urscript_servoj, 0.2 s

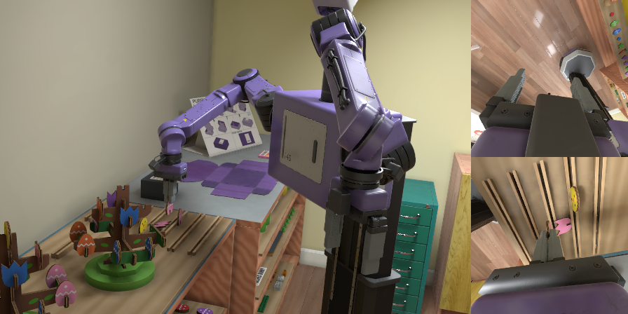R joints 62 109 92 125 62 76 -49, 307 -462 910, 0 1 -100, 71 -70 -1, 5. L joints 155 -14 -57 118 52 -74 -48, 332 484 1149, 0 0 -100, 0 -100 0, 94. Torso joints 817. Base. Camera 922 1195 1560, -44 -86 -27, -90 44 6
servoj([1.0751, 1.8998, 1.6099, 2.1848, 1.0797, 1.3290, -0.8489]) # right
rq_move(240) # right
servoj([2.7108, -0.2425, -0.9899, 2.0541, 0.9162, -1.2988, -0.8322]) # left
rq_move(0) # left
set_torso([0.817])
set_base([0.000, 0.000, 0.0000])

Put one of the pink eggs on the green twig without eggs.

servoj([1.1404, 1.7722, 1.6579, 2.2135, 1.0552, 1.4582, -0.5364]) # right
rq_move(255) # right
servoj([2.7103, -0.2404, -0.9905, 2.0529, 0.9160, -1.2988, -0.8330]) # left
set_base([0.000, 0.000, 0.0002])
